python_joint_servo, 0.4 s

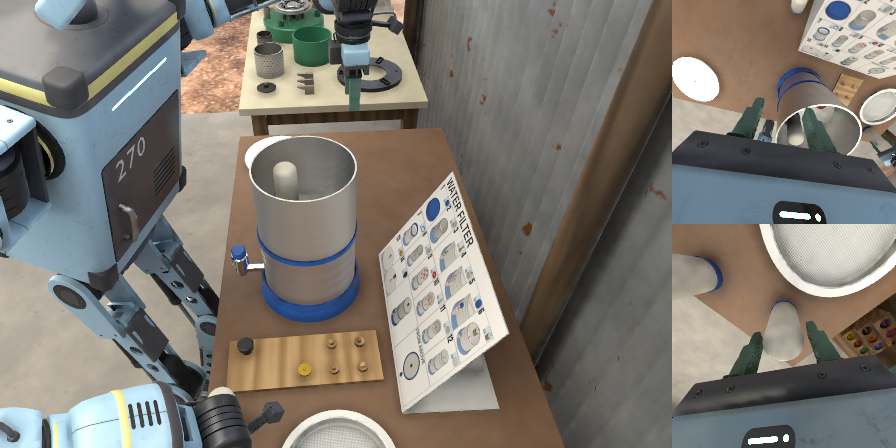R joints 86 66 -109 99 -104 57 -36, 389 -408 100, 0 1 -100, 96 -27 -1, 60. L joints 114 51 -85 111 101 -100 -99, 420 243 434, 0 0 -100, 34 -94 0, 55. Torso joints 496. Base. Camera 612 -654 962, -18 70 -69, 97 24 -1
right.servo_j([1.495, 1.155, -1.904, 1.732, -1.812, 0.996, -0.628])
right.gripper.move(0.060)
left.servo_j([1.988, 0.899, -1.491, 1.945, 1.771, -1.739, -1.722])
left.gripper.move(0.055)
torso.move(0.496)
base.move(0.000, 0.000, 0.000)

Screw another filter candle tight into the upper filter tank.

right.servo_j([1.494, 1.156, -1.904, 1.734, -1.814, 0.996, -0.627])
right.gripper.move(0.037)
